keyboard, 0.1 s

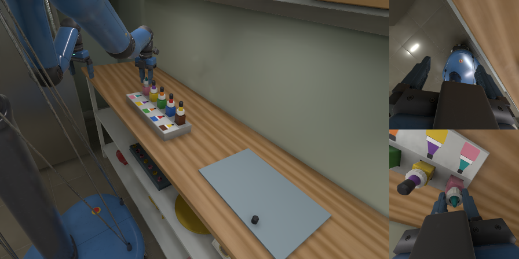R -209 439 1030, 0 100 0, -96 0 28, 33. L -541 439 1041, 0 100 4, 98 1 -19, 94. Base. Camera 555, 6 57 82, 100 -10 0

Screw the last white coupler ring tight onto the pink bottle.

R> f2 e1 x6
